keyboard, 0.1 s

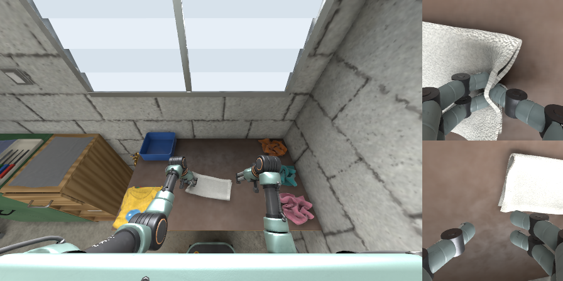R 174 696 311, -18 97 17, -98 -17 -2, 36, tips 0 -27 146, 12 26 146, -12 26 146. L -127 840 354, 17 99 -3, -97 17 17, 0, tips 0 6 139, 12 -10 143, -12 -9 142. Base. Head 0 50. Camera 858, 0 77 64, 100 0 0

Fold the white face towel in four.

L> d1 f1 s1 l1
